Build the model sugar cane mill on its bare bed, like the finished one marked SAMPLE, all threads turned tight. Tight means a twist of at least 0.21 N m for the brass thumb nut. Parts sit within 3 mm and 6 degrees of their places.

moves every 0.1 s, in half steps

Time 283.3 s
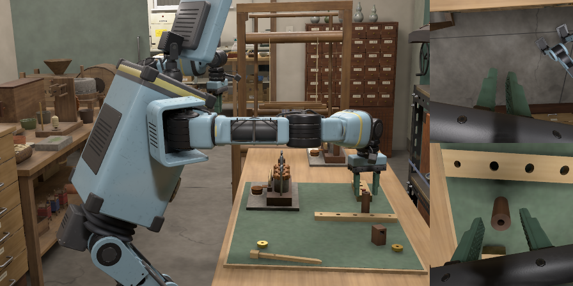C514 R612653668500600500401500488050e553586619 L498607807500600499458500409014e426565832

R500526500
R500512500
R500504500
hold
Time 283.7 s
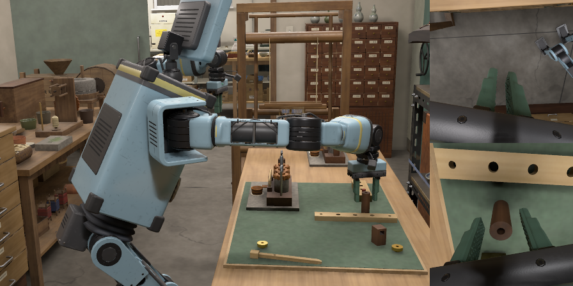C514 R612657668500600500401500488050e553588620 L498606807500600499458500409014e426565832

R500500500500500500460
R500500500500500500460
R500500500500500500460
R500500500500500500468
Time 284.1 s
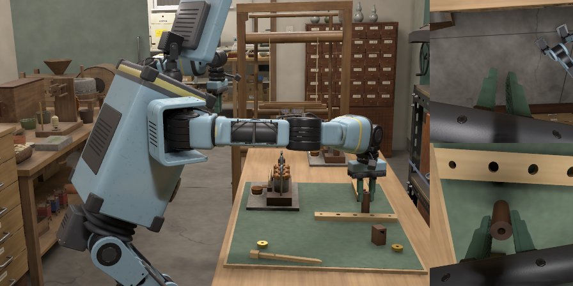C514 R612657668500600500401500488026e553588620 L498606807500600499458500409014e426565832

hold
hold
R500496500
R493476502
R482456506
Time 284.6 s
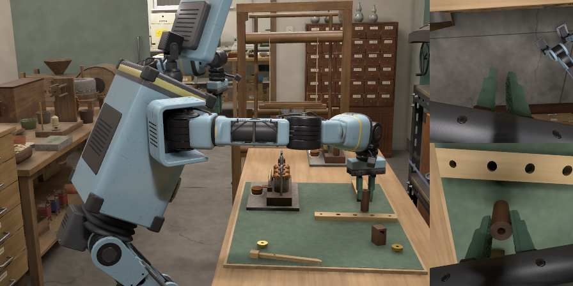C514 R611654668500600500401500488025e553587619 L498607807500600499458499409014e426565832

R456446512
R429448518e488460458
R418448522e487462460
R417448523
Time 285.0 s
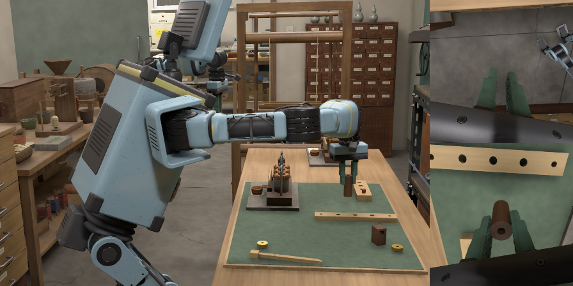C514 R596642672501600500401501488025e551579611 L498607807500600499458499409014e426565832

R415448522
R418448522
R417448523
R415448522
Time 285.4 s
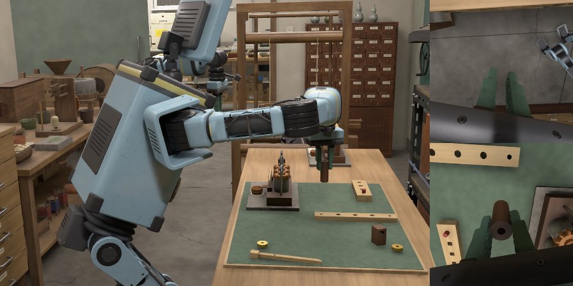C514 R578630677501600500401501488025e549574606 L498606807500600499458499409014e426565832

R417446523
R417446523e495468503
R417448523e495464509
R418450525
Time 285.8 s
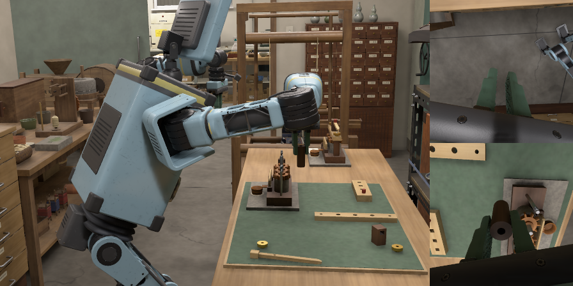C514 R560618682501600500401501488025e547567606 L498606807500600499458500409014e426565832

R418464525
R424480521
R451508514
R482528506
